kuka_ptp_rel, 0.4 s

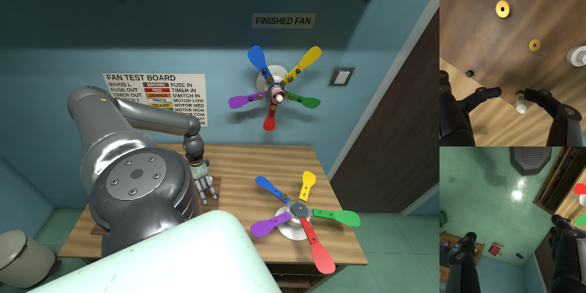R joints -39 143 49 101 -77 37 54, 521 -269 453, 0 0 -100, 0 100 0, 126, tips 0 -75 145, 23 74 147, 0 74 147, -23 74 147. L joints 95 107 -127 105 -58 -7 0, 236 579 81, 1 -4 -100, -8 100 -4, 35, tips 0 27 129, 23 -102 129, 0 -25 131, -23 -102 129. Torso joints 872. Base. Head 64 42. Camera 90 77 785, 32 66 -67, 90 -44 0

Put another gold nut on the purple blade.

R: PTP_REL {A1 -0.16, A2 0.11, A3 -0.04, A4 -0.17, A5 0.08, A6 -0.01, A7 -0.04}
L: PTP_REL {A1 2.26, A2 8.48, A3 -6.81, A4 -2.51, A5 5.89, A6 -1.54, A7 25.25}
L: GRIP(34.8)
